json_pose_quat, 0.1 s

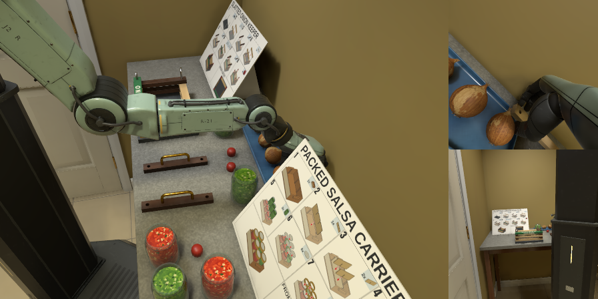R 637 353 45, 19 -13 -97, 78 62 7, 34, tips 20 29 148, 31 83 150, 8 82 150, -13 49 79. Base. Camera 674 -303 711, -28 68 -68, 91 40 2
{"arm": {"position": [0.637, 0.353, 0.045], "rotation": [0.112, 0.437, 0.892, -0.015], "gripper": 0.034, "thumb": [0.020, 0.029, 0.148], "index": [0.031, 0.083, 0.150], "middle": [0.008, 0.082, 0.150], "ring": [-0.013, 0.049, 0.079]}, "base": [0.000, 0.000, 0.000]}

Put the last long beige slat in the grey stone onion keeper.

{"arm": {"position": [0.641, 0.354, 0.047], "rotation": [0.113, 0.435, 0.893, -0.013], "thumb": [0.020, 0.030, 0.148], "index": [0.031, 0.082, 0.150], "middle": [0.008, 0.083, 0.150]}}
